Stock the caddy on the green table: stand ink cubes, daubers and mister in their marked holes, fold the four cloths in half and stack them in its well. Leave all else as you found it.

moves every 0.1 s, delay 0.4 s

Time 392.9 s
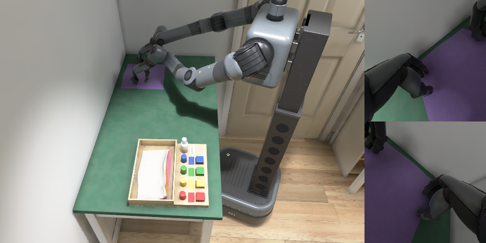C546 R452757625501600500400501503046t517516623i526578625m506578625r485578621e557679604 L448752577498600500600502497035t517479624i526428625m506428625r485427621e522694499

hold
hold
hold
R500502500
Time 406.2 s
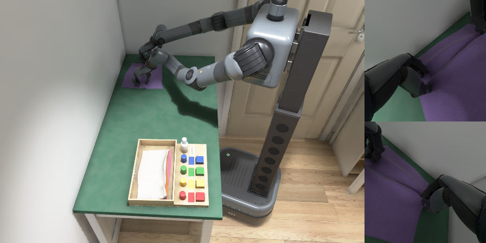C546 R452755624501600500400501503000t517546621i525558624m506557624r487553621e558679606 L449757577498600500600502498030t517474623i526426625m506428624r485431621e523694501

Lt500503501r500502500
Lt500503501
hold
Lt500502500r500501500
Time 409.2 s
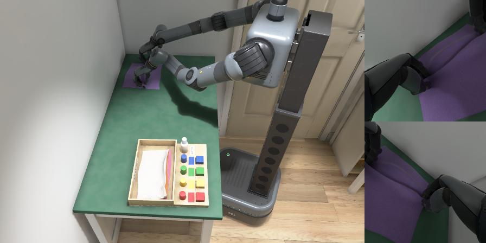C546 R452755625501600500400501503000t517546621i525558624m506557624r487553621e558679606 L449757577498600500600502497012t517467623i525438625m506439624r486439621e523694501

Lt503478488i499517493m500508497r500501500
Lm500508497
Lt504478488i499517493r500501500
L501505499m500509497r500501500
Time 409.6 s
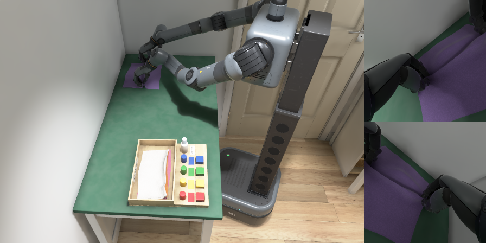C546 R451755625501600500400501503000t517546621i525558624m506557624r487553621e558679606 L449757577499600500600501497000t518456620i525440624m506440623r487443621e523694501

Li499518493
Lt504477488r500501500
hold
Lm500509496r500501500
hold
R499500500 Li498519492
R499499500 L500503499
R499497501 L500501499
R500496501 L500497499
R500494500 L500493499500500500500
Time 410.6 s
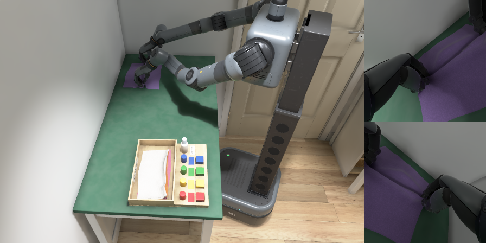C546 R452755625501600500400501503000t517546621i525558624m506557624r487553621e558679606 L450757577499600500600501497000t517455620i525441624m506442624r487446621e524695501

R501492500 L500490499t504476488
R501490500500499500500 L500488499
R501490500 L500487500r500501500
R500491500 L500488501t504476487m500509496
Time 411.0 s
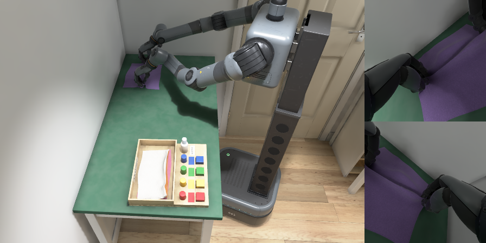C546 R451753625501600500400501503000t517546621i525558624m506557624r487553621e559679607 L450756577499600500600501498000t517455620i525441624m506443623r487446621e523695500

R500492500 L500488500
R500492499 L500489500
R500493499 L500491500
R500494500 L500492500
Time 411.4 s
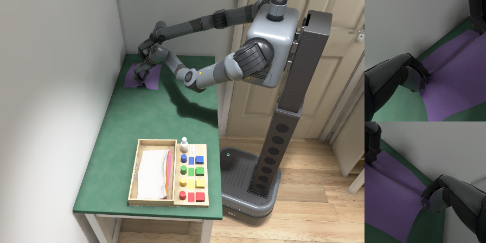C546 R451749625501600500400501502000t517546621i525558624m506557624r487553621e560678609 L450751577499600500600501497000t517454621i525441624m506442624r487446621e522695499

R500496500 L500494500
R500498500 L500497500
R500499500
hold
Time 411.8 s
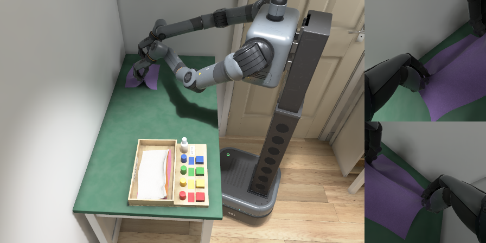C546 R451746624501600500400501502000t517546621i525558624m506557624r487553621e561677611 L450746577499600500600501497000t517454621i525441624m506442624r487447621e522695498

hold
L501501500
R500501500 L501502500
R500503500 L501504500
R500504500 L500505500
R500504500 L500507500
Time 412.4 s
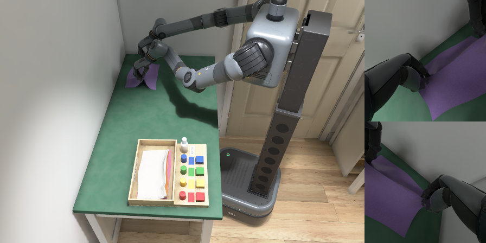C546 R451745625501600500400501502000t517546621i525558624m506557624r487553621e561677612 L450745577499600500600501497000t517454621i525441624m506442624r487447621e521694498

R500504500 L501508500
R500505500 L502508500
R500506499 L502508500
R501508499 L501509499
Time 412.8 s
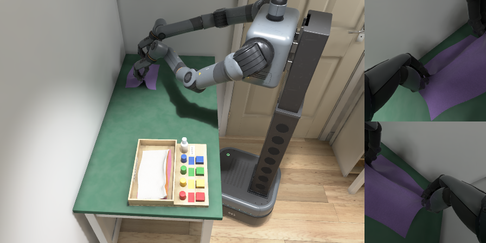C546 R451746625501600500400501502000t517546621i525558624m506557624r487553621e561677611 L450747577499600500600501497000t517454621i525441624m506442624r487447621e522695498

R501508500 L502509500
R501507500 L503508500
R501505500 L503507500
R501504499 L502507500
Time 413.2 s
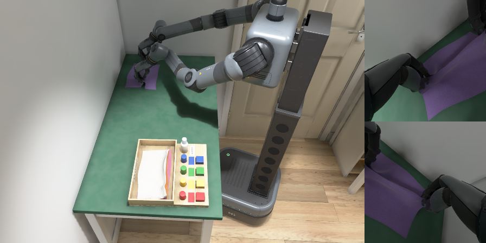C546 R451748624501600500400501502000t517546621i525558624m506557624r487553621e560678610 L451750577499600500600501497000t517454621i525441624m506442624r487447621e523695499

R501503500 L502506500
R501502500 L501505499
R500502500 L501505499
L500504500
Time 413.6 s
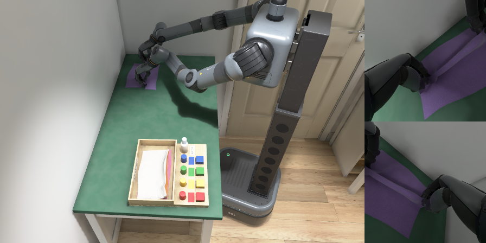C546 R452751624501600500400501502000t517546621i525558624m506557624r487553621e560679608 L451753577499600500600501497000t517454621i525441624m506442624r487447621e524696499

hold
hold
hold
hold
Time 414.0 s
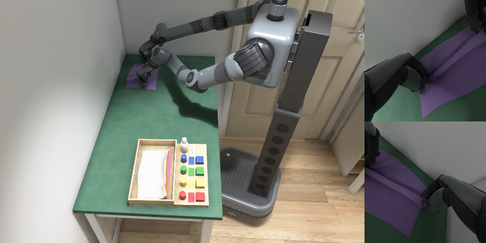C546 R452752624501600500400501502000t517546621i525558624m506557624r487553621e560679608 L452755577499600500600501497000t517454621i525441624m506442624r487447621e524696499

hold
hold
hold
Lt504479489i499518493m500508497
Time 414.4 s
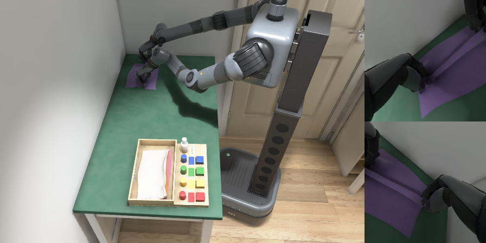C546 R452753624501600500400501502000t517546621i525558624m506557624r487553621e560679608 L452756578499600500600501497000t517454621i525441624m506443624r487447621e524696499

Lt502490496i499511496m500505498r500498500
L499499500t500506501i500502499m500499500r499494500
Lt500511503i500499500m500498501r499493500
L499498500t500515503i500496501m500495501r499493500
L500497500t500512502i500495501r499494500
L500496500i500495500m500495500r499494500
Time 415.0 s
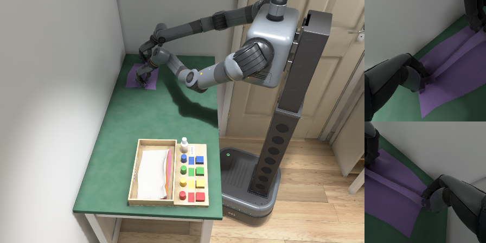C546 R452753624501600500400501502000t517546621i525558624m506557624r487553621e560679608 L452756578499600500600501497000t517455621i525441624m506442624r487446621e524696499

L500496500
L501492499t500502500i500497500m500497500
L504486499500500498500t500501500
L510487498500500497500
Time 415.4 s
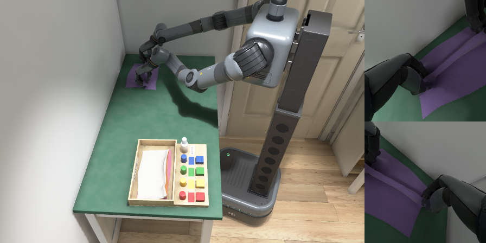C546 R452753624501600500400501502000t517546621i525558624m506557624r487553621e560679608 L452755578499600500600501497016t517470624i525438625m506438625r486437621e524696499

L516493499499500496500
L520499498499500495500
L522501498500500495500e503507492
L521501498500500495500e501506491
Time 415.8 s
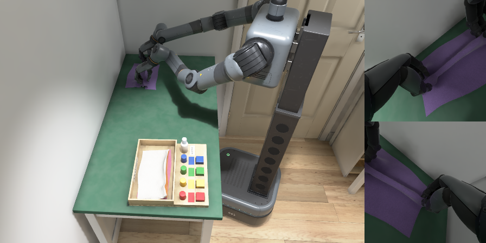C546 R452753624501600500400501502000t517546621i525558624m506557624r487553621e560679608 L453750577501600500600499497021t517472624i525435625m506434625r486434621e524696498

L520502498500500495500e499504491
L516506498500500496500e499502493
L509511499e501501497
L504513500e502502500
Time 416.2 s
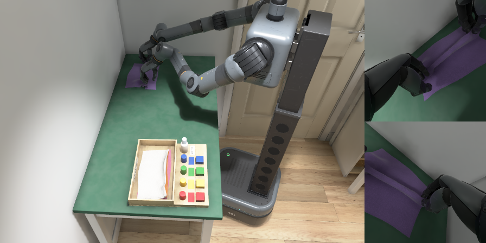C546 R452753624501600500400501502000t517546621i525558624m506557624r487553621e560679608 L462750576508600500600492497021t517472624i525435625m506434625r486434621e525699495

L502511500
L501506500
L500502500
hold
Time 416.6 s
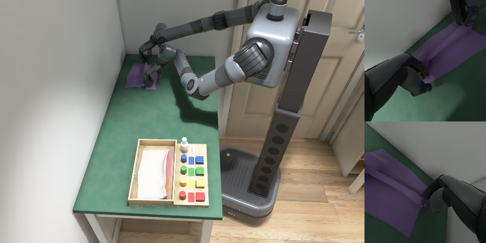C546 R452753624501600500400501502000t517546621i525558624m506557624r487553621e560679608 L468753576512599500599488497021t517472624i525435625m506434625r486434621e525701492

hold
hold
L500501500
hold
L501502499
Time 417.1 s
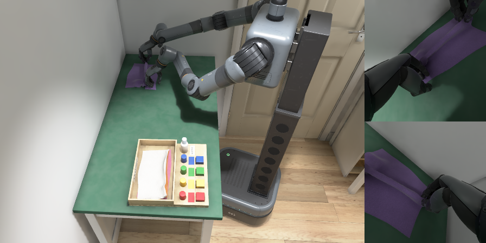C546 R452753624501600500400501502000t517546621i525558624m506557624r487553621e560679608 L468756576512599500599488497021t517472624i525435625m506434625r486434621e526701492

L501502499
L501503499i500501500m500501500
hold
hold
hold
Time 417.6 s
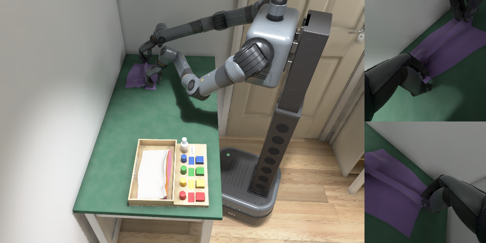C546 R452753624501600500400501502000t517546621i525558624m506557624r487553621e560679608 L468756576512599500599488497021t517472624i525434625m506434625r486434621e526701492

L503502500
L505502500m500501499
L507502501
L509502501i500503499m500499500
L510502501m500499500
L511502501
L511501501i500503499
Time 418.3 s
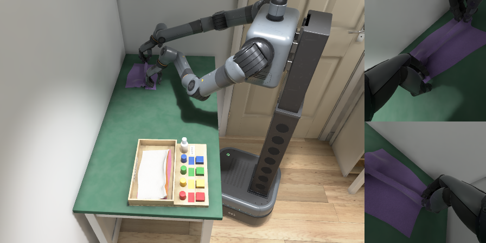C546 R452753624501600500400501502000t517546621i525558624m506557624r487553621e560679608 L468756576511599500599489497021t517472624i525433625m506435625r486434621e526702492

L510501501
L510501502i500502500
L510500502
L510501501
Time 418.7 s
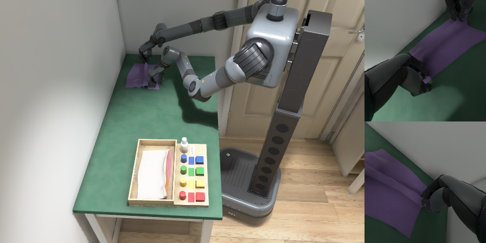C546 R452753624501600500400501502000t517546621i525558624m506557624r487553621e560679608 L472756576511599500599489497021t517472624i525434625m506435624r486434621e527703491

L510501501
L510501501
L510501501
L509501501
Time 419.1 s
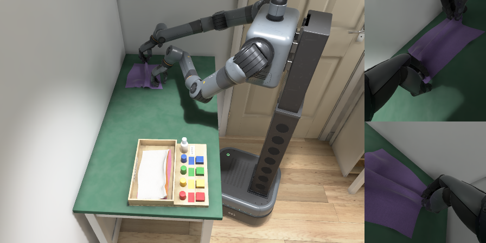C546 R452753624501600500400501502000t517546621i525558624m506557624r487553621e560679608 L476756577512599500599488497020t517472624i525435625m506435624r486434621e529704491

L508501501
L507501501
L506501501
L504501500
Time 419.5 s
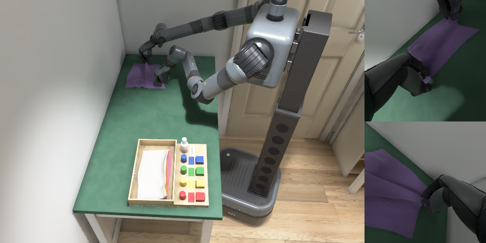C546 R452753624501600500400501502000t517546621i525558624m506557624r487553621e560679608 L480756577512599500599488497021t517472624i525435625m506435624r486434621e531706491

L503502500
hold
hold
hold
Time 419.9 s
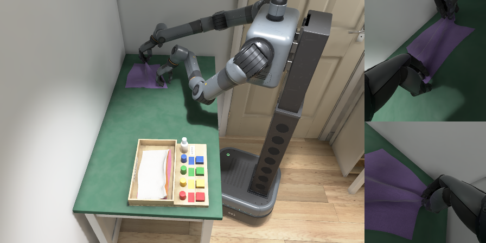C546 R452753624501600500400501502000t517546621i525558624m506557624r487553621e560679608 L483756578512599500599488497021t517472624i525435625m506435624r486434621e532706491

L500497500
L500494500
L497491500i500500499
L493490500500500501500t500502500i500497500m500498500r500499500e491494500
L486492500500499502500e489492501
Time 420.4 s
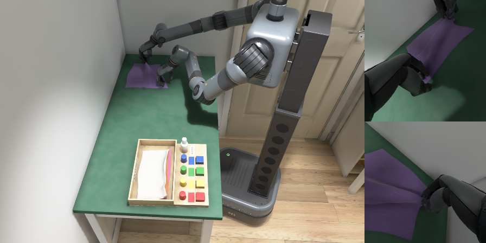C546 R452753624501600500400501502000t517546621i525558624m506557624r487553621e560679608 L484756578511599500599489497021t517472624i525434625m506435624r486434621e532707490

L480496500500498503500t500502500i500497501r500498500
L478498501500498503500
L478499501500499503500t500502500i500498500m500498500r500498500
L479499501500499503500t500501500
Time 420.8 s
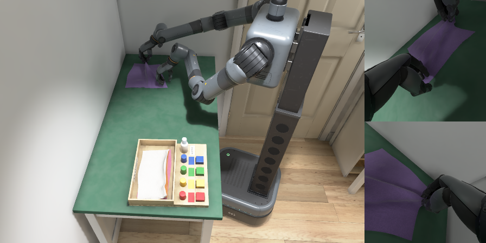C546 R452753624501600500400501502000t517546621i525558624m506557624r487553621e560679608 L483753578511599500599489497021t517472624i525435624m506434624r486434621e530705490

L479500500500498503500t500502500i500498500r500498500
L478500501500498503500
L478501501500498503500t500502500m500499500
L479501501500498503500i500499500r500499500
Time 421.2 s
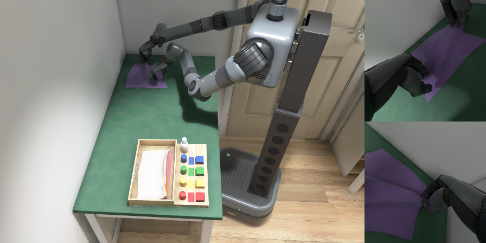C546 R452753624501600500400501502000t517546621i525558624m506557624r487553621e560679608 L473752578507600500600493500025t517474624i525432625m506432624r486432621e527702493

L479502501500498503500i500499500m500499500
L483504501500498502500
L489506501500499502500
L494508500
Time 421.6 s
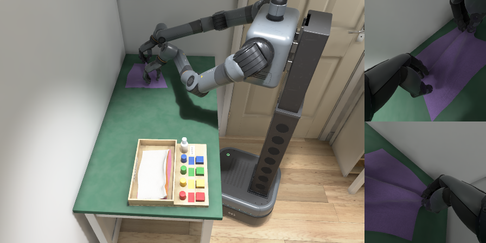C546 R452753624501600500400501502000t517546621i525558624m506557624r487553621e560679608 L464752579503600499600497503029t517476624i526431625m506431624r485430621e525698496

L498507499
L500504499
hold
hold
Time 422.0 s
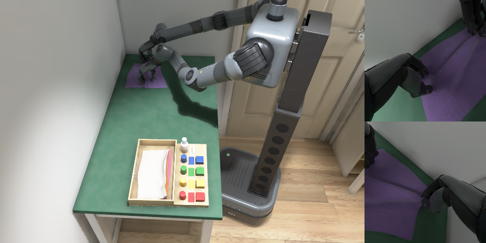C546 R452753624501600500400501502000t517546621i525558624m506557624r487553621e560679608 L456754579500600499600500505030t517477624i526430625m506430624r485429621e524695501

L500500500
L500501500
L499501500
L499501500
L498502500
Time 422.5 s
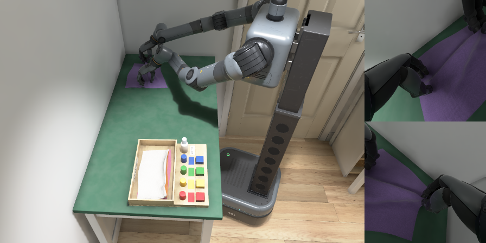C546 R452753624501600500400501502000t517546621i525558624m506557624r487553621e560679608 L456756579500600499600500505030t517477624i526430625m506430624r485429621e524695501

hold
L499501500
Li500499500
hold
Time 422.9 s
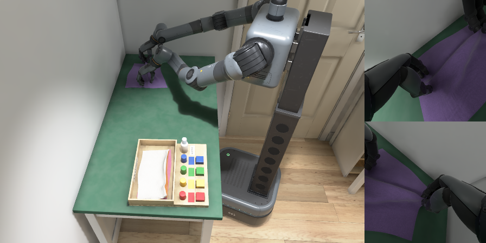C546 R452753624501600500400501502000t517546621i525558624m506557624r487553621e560679608 L455756579500600499600500505030t517477624i526430625m506430624r485429621e524695501

hold
L499502500i500498500
L499503500
L500504500
Lt501500500
L499505499t501500500i500498501
hold
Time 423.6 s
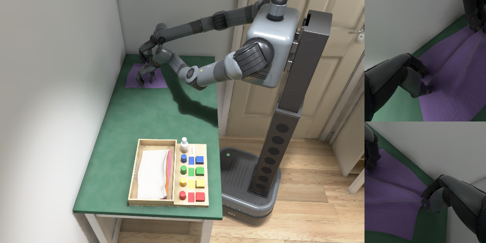C546 R452752624501600500400501502000t517546621i525558624m506557624r487553621e560679608 L455757579500600499600500505031t516477624i526431624m506430624r485429621e524694502

hold
Li500497501
hold
Li500496501
Lt502499500
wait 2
L499501500i500495500
hold
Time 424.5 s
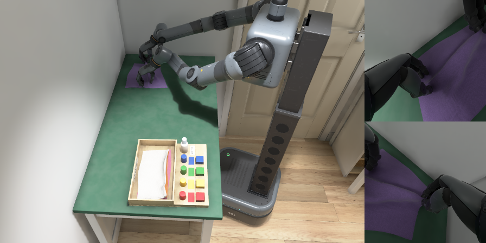C546 R452752624501600500400501502000t517546621i525558624m506557624r487553621e560679608 L455757579499600500600501505031t517477624i526431625m506430624r485429621e524694502

L499501500t500499500
Lt499500500
Li500497501
Lt499500500i500498501
hold
L499500499500499500500
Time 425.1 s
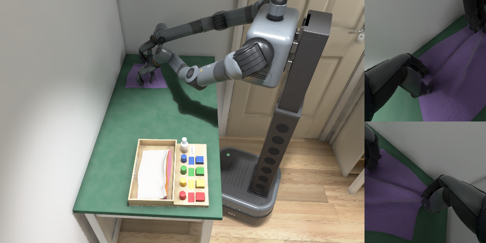C546 R452753624501600500400501502000t517546621i525558624m506557624r487553621e560679608 L455757579500600499600500505031t518477624i526428624m506430624r485429621e524694502

Li500498500
L498499499i500499500
L498498499500500501500
L497498500i500501500
L497499500i500502500
L498499500
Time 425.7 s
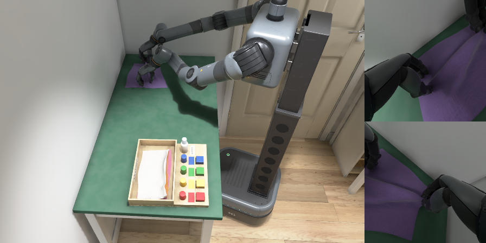C546 R452753624501600500400501502000t517546621i525558624m506557624r487553621e560679608 L454757579499600500600501506032t517477624i526428625m506430624r485429621e524694502

L498500500
L499501500
L500501500
L500501500
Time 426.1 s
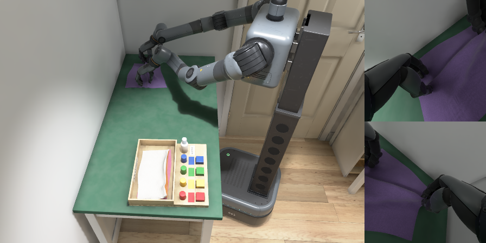C546 R452753624501600500400501502000t517546621i525558624m506557624r487553621e560679608 L453756579499600499600501506032t517477624i526428625m506430624r485429621e524694502

hold
hold
L500500500500499501500
hold
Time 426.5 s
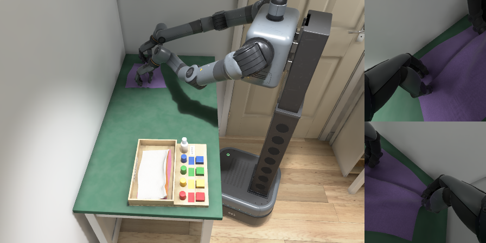C546 R452753624501600500400501502000t517546621i525558624m506557624r487553621e560679608 L453756579499600500600501506031t517477624i526429625m506430624r485429621e524693503

L500500499500500500500
hold
hold
hold
